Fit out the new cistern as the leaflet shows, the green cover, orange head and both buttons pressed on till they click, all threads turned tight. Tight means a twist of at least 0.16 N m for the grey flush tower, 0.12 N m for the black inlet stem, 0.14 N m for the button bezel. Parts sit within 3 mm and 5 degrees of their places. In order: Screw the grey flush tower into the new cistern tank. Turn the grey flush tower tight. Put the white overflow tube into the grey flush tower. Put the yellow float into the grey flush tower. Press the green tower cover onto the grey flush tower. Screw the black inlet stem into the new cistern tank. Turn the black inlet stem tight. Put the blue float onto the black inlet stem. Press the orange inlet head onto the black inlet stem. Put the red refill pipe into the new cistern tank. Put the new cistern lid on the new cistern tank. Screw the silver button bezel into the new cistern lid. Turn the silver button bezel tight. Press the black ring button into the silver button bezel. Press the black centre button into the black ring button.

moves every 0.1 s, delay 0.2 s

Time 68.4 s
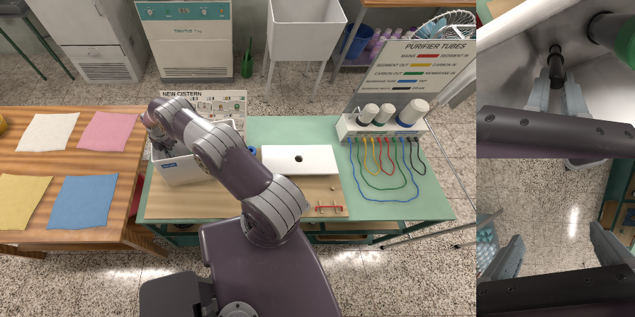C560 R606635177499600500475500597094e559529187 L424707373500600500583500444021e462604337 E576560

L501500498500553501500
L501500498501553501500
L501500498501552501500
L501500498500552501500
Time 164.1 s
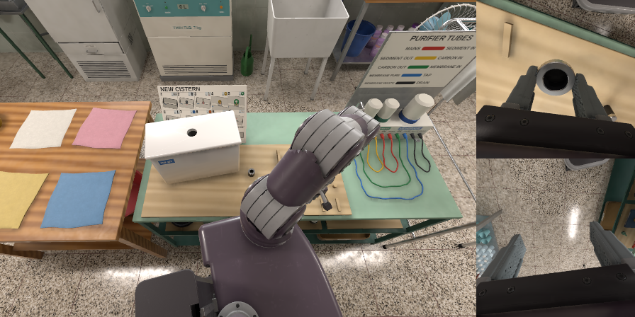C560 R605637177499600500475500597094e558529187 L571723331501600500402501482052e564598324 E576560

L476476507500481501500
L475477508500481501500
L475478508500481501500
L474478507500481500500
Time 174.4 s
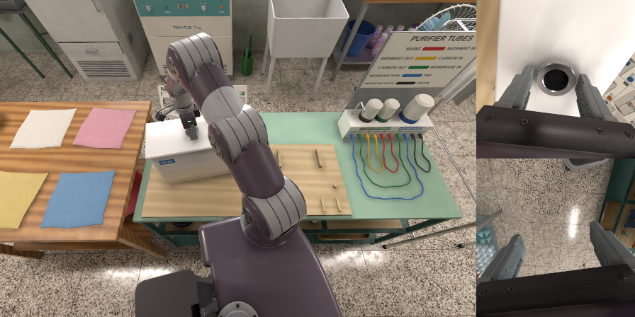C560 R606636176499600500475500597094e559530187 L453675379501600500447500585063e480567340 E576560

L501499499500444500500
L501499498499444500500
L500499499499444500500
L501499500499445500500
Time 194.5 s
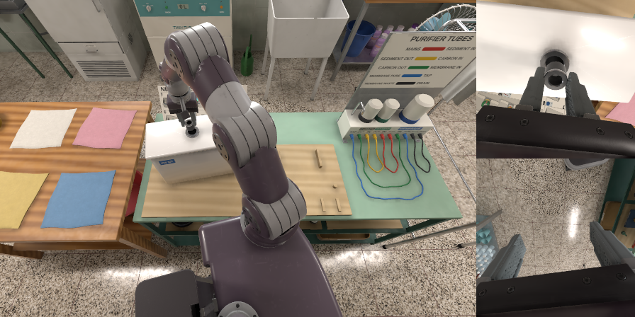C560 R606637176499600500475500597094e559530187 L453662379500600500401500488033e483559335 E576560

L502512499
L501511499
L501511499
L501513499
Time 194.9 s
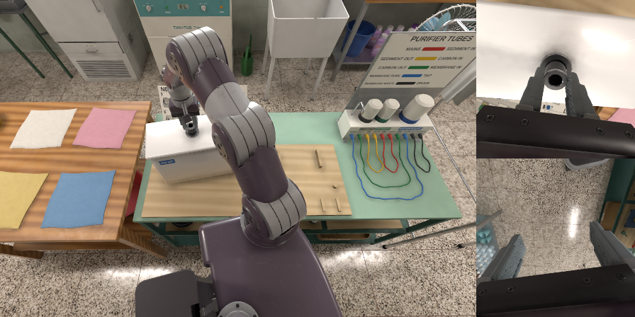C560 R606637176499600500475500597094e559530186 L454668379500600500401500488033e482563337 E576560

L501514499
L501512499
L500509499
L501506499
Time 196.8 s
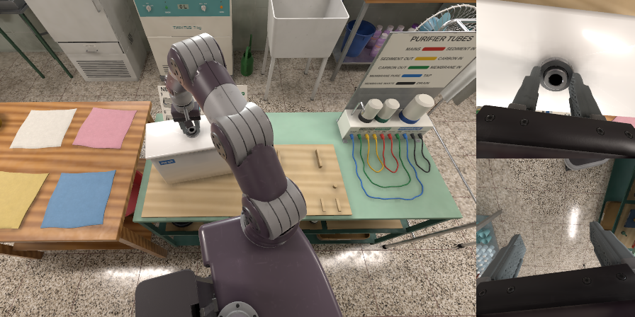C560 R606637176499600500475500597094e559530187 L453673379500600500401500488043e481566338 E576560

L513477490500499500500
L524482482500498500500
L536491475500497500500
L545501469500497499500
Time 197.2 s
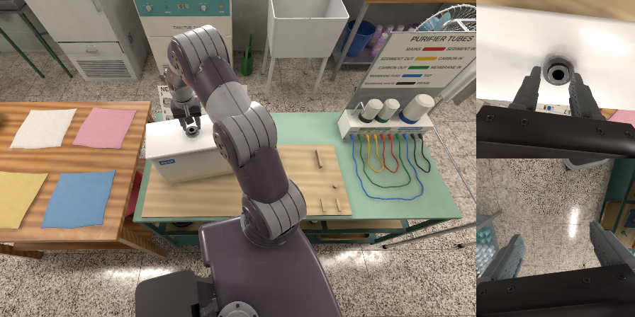C560 R606637176499600500475500597094e559530186 L457665377500600500401500487043e486557334 E576560

L551510466499497499500
L553517466499497500500
L552523469499498500500
L551530473
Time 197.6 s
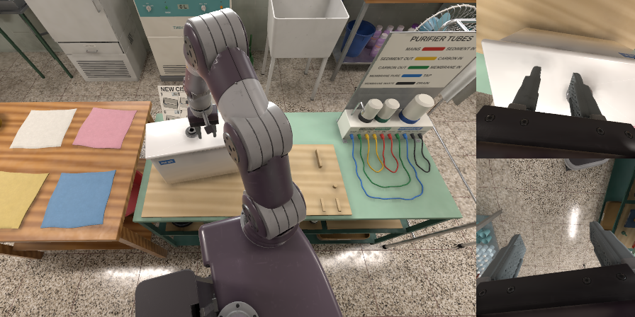C560 R606637177499600500475500597094e559530187 L474666366500600501401500484043e493551330 E576560

L549535479
L548540483
L546543487500501499500
Re500499500 L544545490e531540518
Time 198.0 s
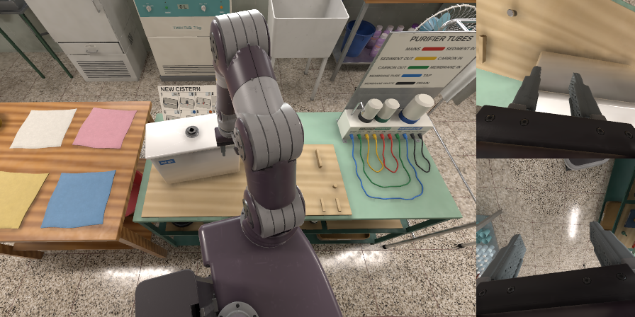C560 R606637177499600500475500597094e559530187 L498680355500600500402500482043e505557338 E576560

Re501499500 L543547492500502500500e535546505
Re501499500 L542549493501503500500e535550493
L539549495
L534549496501502499500
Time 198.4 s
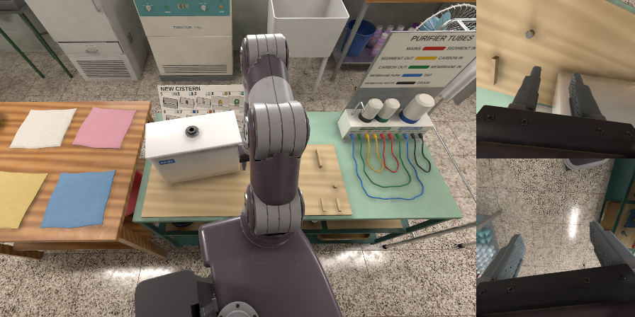C560 R606636176499600500475500597094e559529186 L516699351500600499401500484043e519575343 E576560

L527547498
L518540499
L509529500500501499500
L504517501
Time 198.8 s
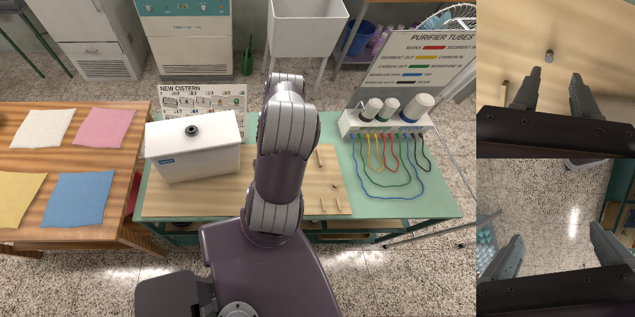C560 R606636177499600500475500597094e559529187 L529720349500600500401500486043e528595341 E576560

L501507501
L500501501501500500500
L500499500
hold
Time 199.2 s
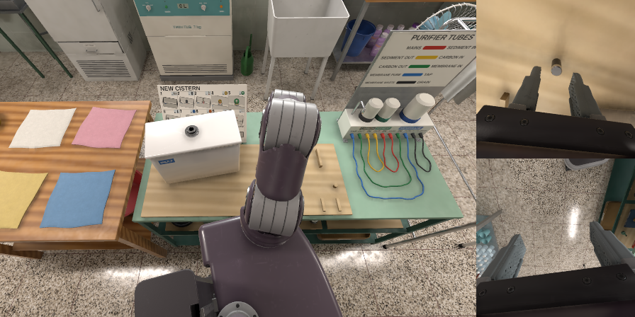C560 R606635176499600500475500597094e559529187 L530726349500600499401500487043e529600340 E576560

hold
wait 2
L499499500
hold
L499500499
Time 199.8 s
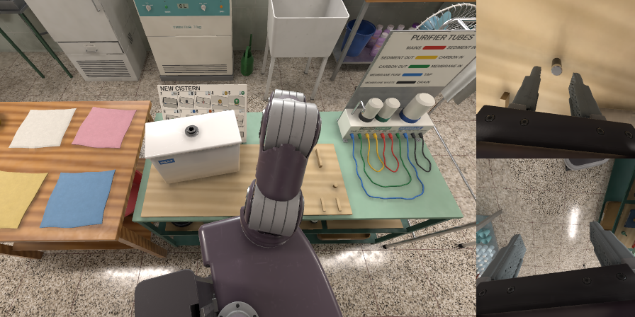C560 R606636176499600500475500597094e559529187 L531726349500600500401500487043e529599340 E576560

hold
hold
L499506499500500500490
L499514499500500500488
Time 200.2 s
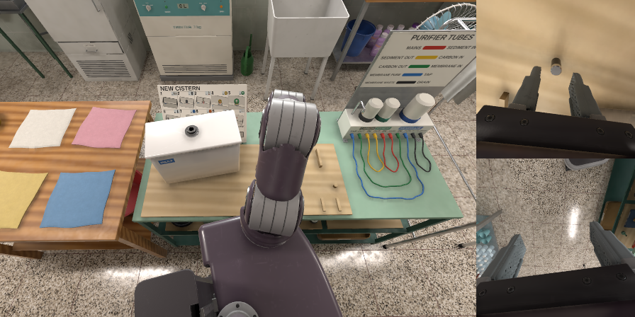C560 R606636176499600500475500597094e559529187 L530726349500600500401500487043e529600340 E576560

L499516499
L500514499
L500508499501499500500
hold
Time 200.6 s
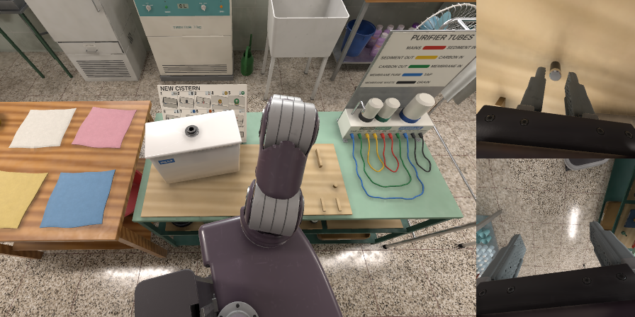C560 R606635176499600500475500597094e559529187 L530731349500600500401500487031e529605340 E576560

L500499500
hold
hold
L500499500500500500470
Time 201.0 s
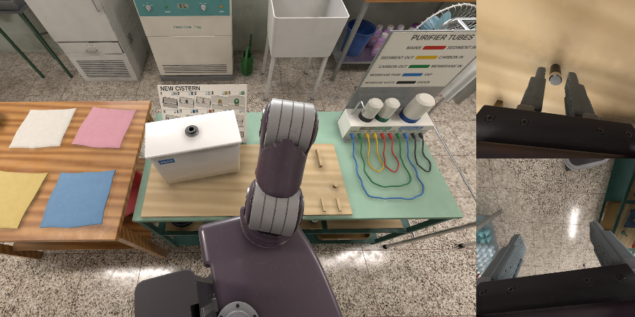C560 R606636176499600500475500597094e559529187 L530734349500600500401500486031e529607340 E576560

hold
hold
hold
hold
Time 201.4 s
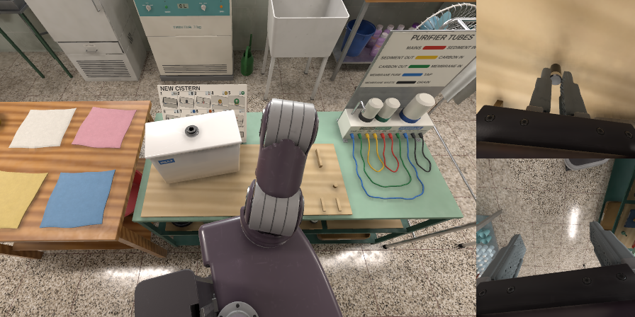C560 R606636176499600500475500597094e559529187 L530734349500600500401500486017e529607340 E576560

hold
L499488499
L498476499
L492463500
L486455500
L479451501
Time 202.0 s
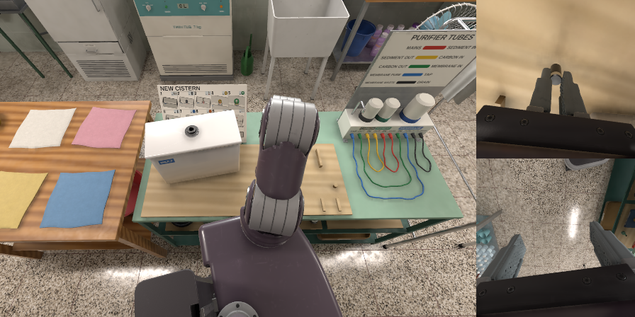C560 R606635176499600500475500597094e559529186 L530729349500600501401500486017e528602339 E576560

L474451501499501500500
Re500499500 L471453502e476453510
Re501499500 L469454502e475453514
L468456502
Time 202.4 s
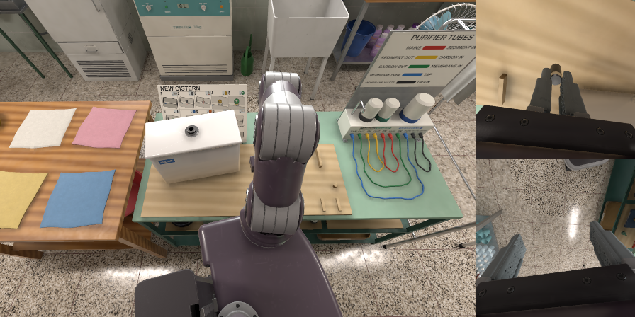C560 R606636177499600500475500597094e559529187 L521706351501600501401501487017e519578339 E576560

Re500501500 L467457503e473456513
L470462502
L472467501
L471467502500501501500
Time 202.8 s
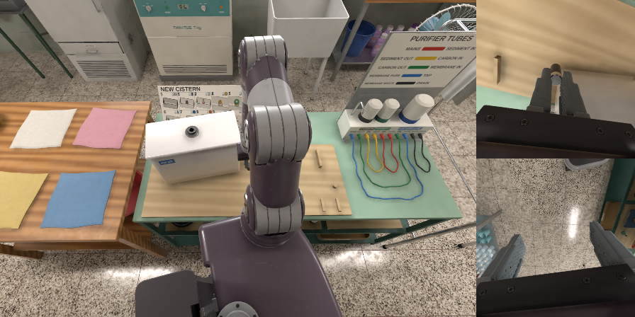C560 R606637177499600500475499597094e559530187 L507689353501600501401501487017e508561341 E576560

L468463505
L462459509
L457458515
L452459521
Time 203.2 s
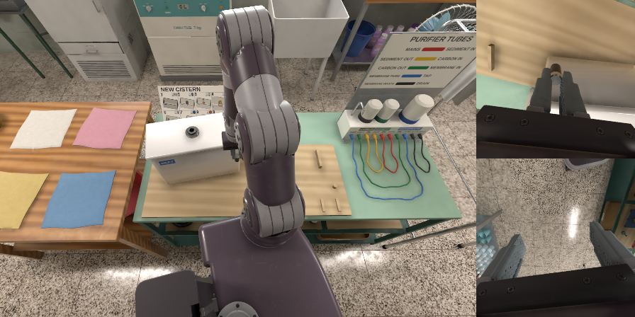C560 R606637176499600500475500597094e559530186 L495674355500600501401501488017e500549333 E576560

L449463528
L448470532499501500500
L448477535
L452486534
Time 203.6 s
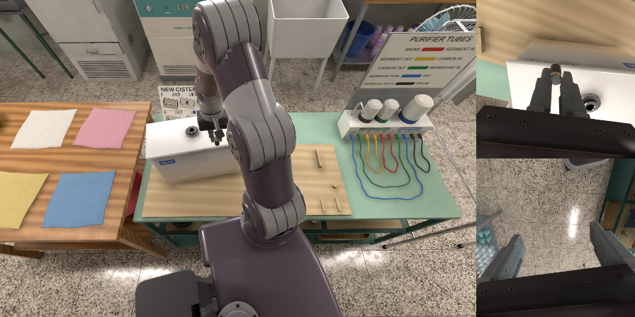C560 R606637177499600500475499597094e559530187 L474658365500600500401500488017e493546328 E576560

L461496529
L473506520
L485514510
L494514504
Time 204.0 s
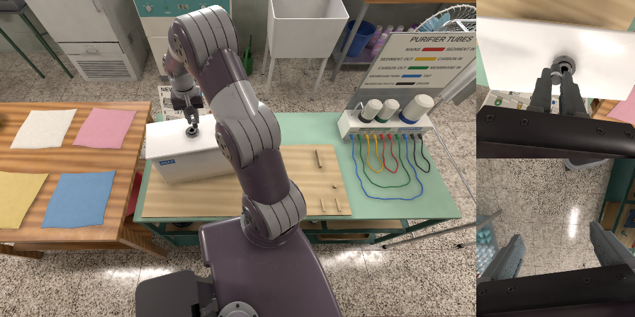C560 R606637176499600500475500597094e559530186 L456654377501600499401501488017e485554333 E576560

L499508501
hold
L501499499
hold
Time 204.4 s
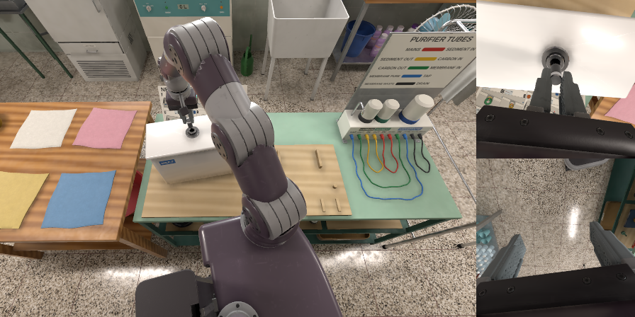C560 R606637176499600500475500597094e559530186 L453659379500600500401500488017e483557335 E576560

hold
hold
hold
L502498498
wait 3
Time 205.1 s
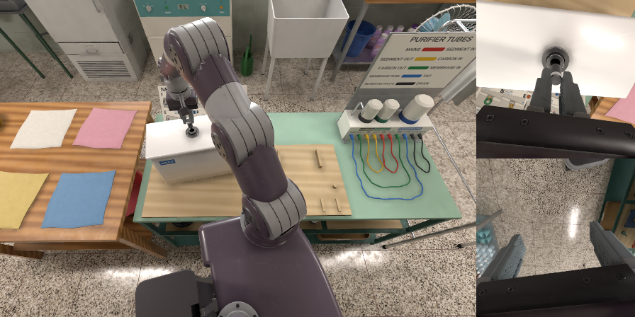C560 R606637176499600500475500597094e559530186 L453659379500600500401500488017e484557334 E576560

L501504499501500500500
L501509499
L501511499
L501511499
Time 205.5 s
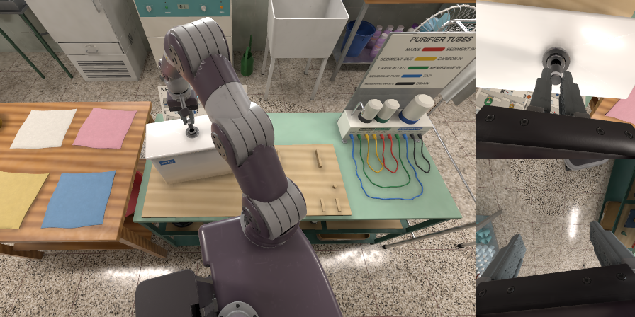C560 R606637176499600500475500597094e559530187 L453661379500600500401500489017e483558335 E576560

L501513499
L500515499
L501517499
L501516500
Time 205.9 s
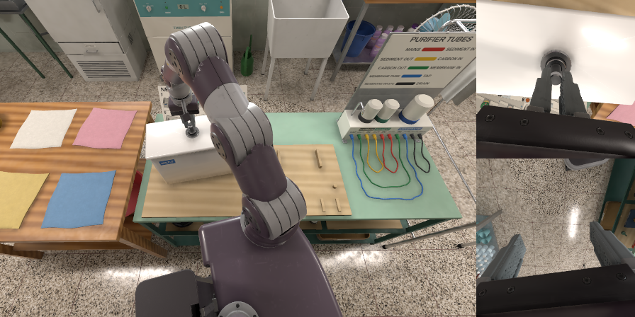C560 R606637176499600500475500597094e559530187 L453667379500600500401500489017e482561337 E576560

L501513499
L501509499
hold
hold
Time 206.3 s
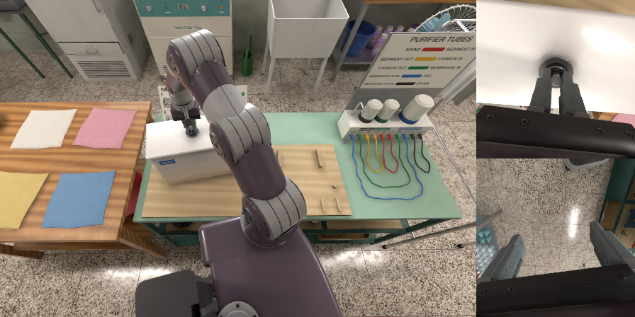C560 R606637177499600500475500597094e559530187 L453672379500600501401500489017e481565339 E576560

L501500499
L501497499
hold
L501496499
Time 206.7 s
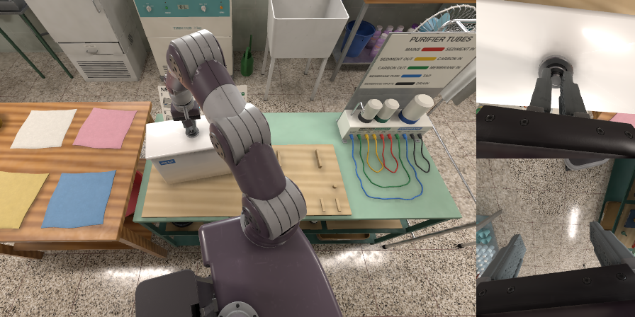C560 R606637176499600500475500597094e559530186 L453672379500600501401500489017e481564338 E576560

hold
hold
L501499499
hold
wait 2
